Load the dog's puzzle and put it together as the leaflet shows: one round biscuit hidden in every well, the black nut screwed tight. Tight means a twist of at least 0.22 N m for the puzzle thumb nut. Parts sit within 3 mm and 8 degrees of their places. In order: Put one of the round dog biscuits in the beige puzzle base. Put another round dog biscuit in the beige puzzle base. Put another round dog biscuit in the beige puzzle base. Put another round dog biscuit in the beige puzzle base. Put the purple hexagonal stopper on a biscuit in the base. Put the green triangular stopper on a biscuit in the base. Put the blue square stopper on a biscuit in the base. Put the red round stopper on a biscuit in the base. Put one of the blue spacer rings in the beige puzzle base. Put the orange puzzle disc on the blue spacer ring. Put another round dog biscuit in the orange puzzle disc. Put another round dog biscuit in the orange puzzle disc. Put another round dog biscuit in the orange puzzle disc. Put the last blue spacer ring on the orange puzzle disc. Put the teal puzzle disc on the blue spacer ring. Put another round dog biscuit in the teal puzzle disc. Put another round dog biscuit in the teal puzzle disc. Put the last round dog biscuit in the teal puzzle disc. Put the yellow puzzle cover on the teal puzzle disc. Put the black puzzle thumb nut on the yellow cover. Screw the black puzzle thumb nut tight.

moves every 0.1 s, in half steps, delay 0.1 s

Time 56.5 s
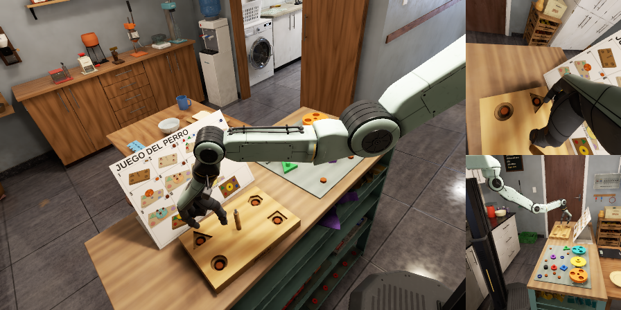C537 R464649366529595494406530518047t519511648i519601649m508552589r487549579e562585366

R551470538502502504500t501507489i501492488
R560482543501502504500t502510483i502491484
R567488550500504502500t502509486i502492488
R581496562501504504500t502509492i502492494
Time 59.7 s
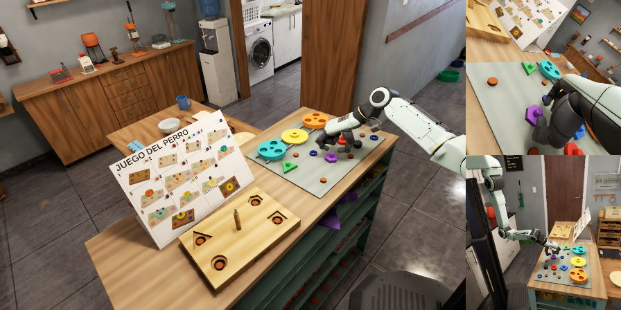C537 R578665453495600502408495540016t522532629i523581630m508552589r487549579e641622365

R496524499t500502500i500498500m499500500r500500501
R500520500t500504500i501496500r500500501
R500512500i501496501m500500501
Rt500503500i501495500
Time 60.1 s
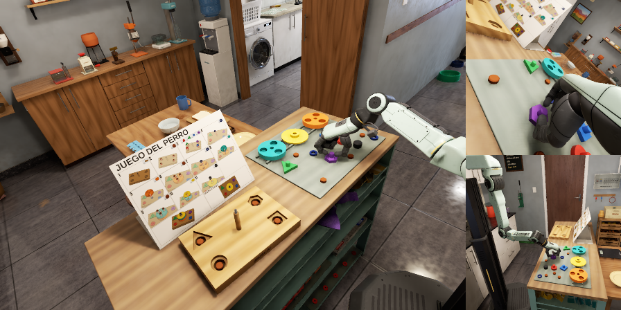C537 R577670453495600502408495540010t523536628i524577630m507552589r487549580e641622365

R500502500t500502500i500495500
Rt500502500i500495500
Rt500503500i500498500
Rt500500499i500498499m500500499r500500499
Rt500503498i501496497m500500497r500500497
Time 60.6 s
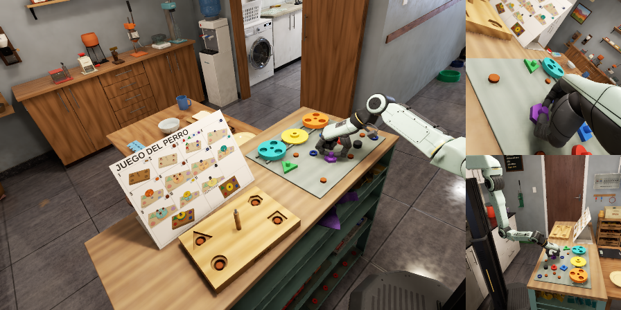C537 R576671453495600502408495540005t523538629i524572631m508552590r487549580e641622365

Rt500505497i501494496m500500496r500500496
Ri501495497m500500496r500500496
Rt501507498i501494498m500500496r500500497
Rm500500496r500500497
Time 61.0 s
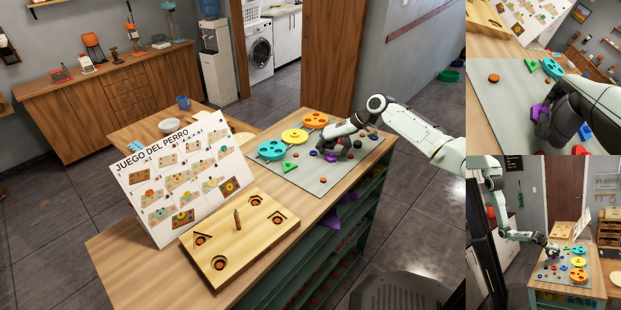C537 R577671453495600502408495540004t522539628i524571629m508552585r487549576e641622365

R500498500m500500496r500500497
R498486498i501493498m500500496r500501497
R493474495i501493497m500500496r500501497
R475472481
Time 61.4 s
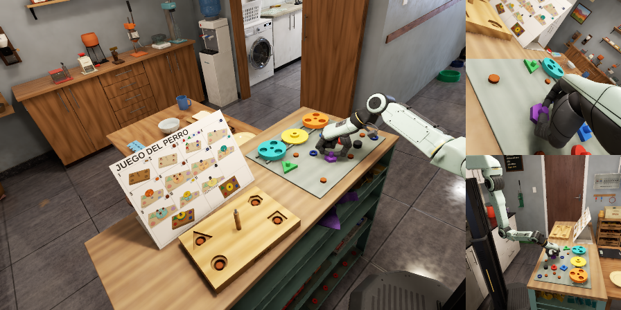C537 R576669453495600502408494540004t522539628i524570630m508552580r487549572e641622365

R454474468500498500500m500501497r500501497
R432478456500496500500
R419484448500496500500
R414488442r500501499
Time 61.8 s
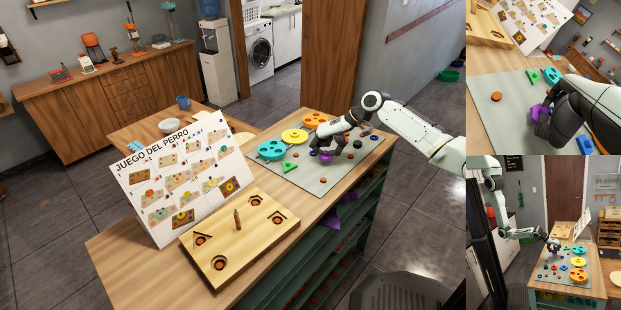C537 R567664446495600502408495538004t522539628i524570630m508553576r487550568e641622365

R414490442498496502500
R414492442498496502500
R414492442500496502500
R414492442500496502500
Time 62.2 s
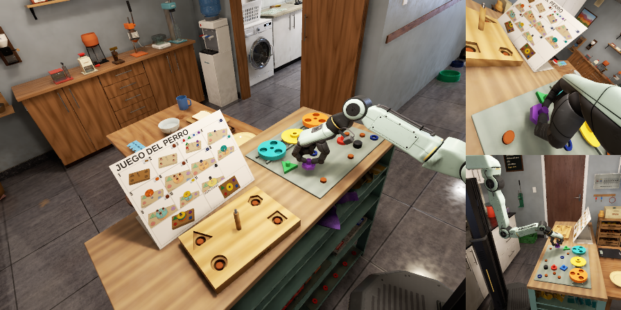C537 R548662434496600502407495536004t522539628i524570630m508553576r487551567e639622366

R414492442498496502500
R414492442
R414492442500496500500
R414492442
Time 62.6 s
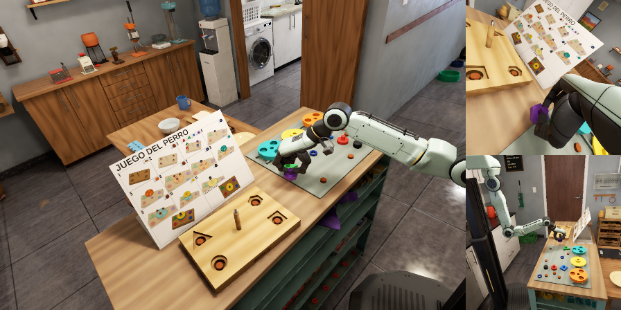C537 R529660421495600502406495534004t522539628i524570630m508553576r487551567e633622370

R416492442498496502500
R416496444498496502500
R421498448
R434504456500498502500
